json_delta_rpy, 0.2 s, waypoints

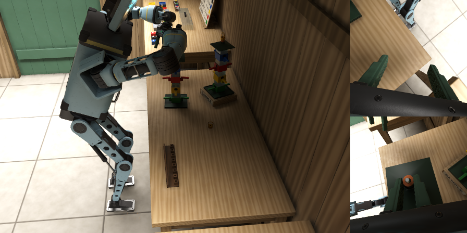R 415 67 1113, 5 66 -75, 100 -9 -1, 19. L 339 395 973, -33 -28 -90, -63 77 -1, 72. Base. Camera 287 -1628 1968, 6 79 -61, 100 -8 -1

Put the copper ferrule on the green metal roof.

{"right": {"position": {"x": -1.6, "y": -1.6, "z": -0.6}, "rotation": {"roll": 0.2, "pitch": 0.0, "yaw": 0.1}, "grip": 0.01}, "left": {"position": {"x": -0.2, "y": 0.2, "z": 0.1}}, "base": {"forward": -0.1, "left": 0.1, "turn_left": 0.0}}
